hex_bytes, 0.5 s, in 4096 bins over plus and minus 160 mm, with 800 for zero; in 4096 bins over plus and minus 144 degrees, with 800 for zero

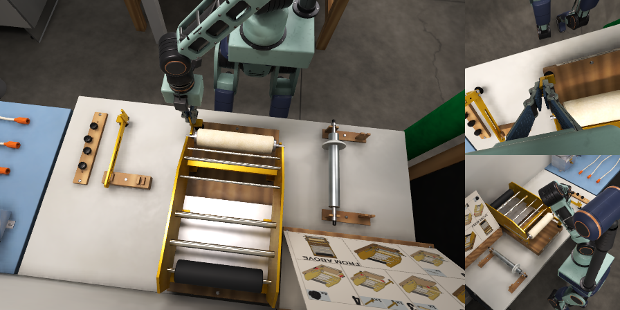R -119 760 389, -1 100 -1, 99 1 -11, 5. Base. Camera 871, 1 94 33, 100 -1 0

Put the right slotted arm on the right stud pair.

7BD832805800800800FFF800800800
